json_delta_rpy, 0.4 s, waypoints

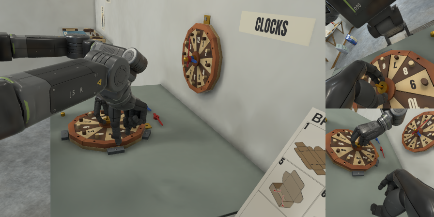R 414 -259 124, 0 0 -100, 64 77 0, 23, tips 15 20 125, 15 73 125, 7 43 74, -10 40 66, -21 39 60. L 419 -2 53, 0 0 -100, 94 35 0, 25, tips 15 -26 125, 25 -66 126, 6 -65 125, -10 -43 56, -22 -41 51. Base. Camera 274 -843 455, 36 85 -39, 93 -37 5

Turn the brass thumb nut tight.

{"right": {"position": {"x": -0.5, "y": 0.1, "z": -0.3}, "rotation": {"roll": 0.1, "pitch": 0.3, "yaw": 0.0}, "thumb": {"thumb_x": -0.3, "thumb_y": -0.8, "thumb_z": 0.0}, "index": {"index_x": 0.1, "index_y": 0.4, "index_z": 0.0}, "middle": {"middle_x": 0.0, "middle_y": 0.9, "middle_z": -1.7}, "ring": {"ring_x": -0.1, "ring_y": 1.2, "ring_z": -1.1}, "little": {"little_x": 0.2, "little_y": 0.0, "little_z": 0.0}}, "left": {"position": {"x": 0.4, "y": 0.6, "z": -0.6}, "rotation": {"roll": 0.1, "pitch": 0.1, "yaw": 11.9}, "grip": 0.35, "thumb": {"thumb_x": 0.0, "thumb_y": 4.0, "thumb_z": 0.0}, "index": {"index_x": -0.1, "index_y": -5.9, "index_z": 0.0}, "middle": {"middle_x": 0.0, "middle_y": -4.9, "middle_z": 0.0}, "ring": {"ring_x": 0.0, "ring_y": 4.0, "ring_z": 4.0}, "little": {"little_x": 1.0, "little_y": 2.0, "little_z": 5.0}}, "base": {"forward": -0.1, "left": -0.3, "turn_left": 0.0}}
